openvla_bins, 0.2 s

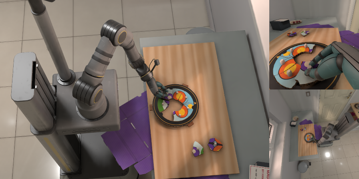R 154 18 1866, 78 33 54, -8 89 -44, 3, tips 13 28 105, 13 49 106, 5 37 59. Base. Camera 2503, -3 -44 -90

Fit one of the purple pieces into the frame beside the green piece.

128 129 128 132 123 122 0 128 128 128 128 128 128 128 128 128 128 128 128
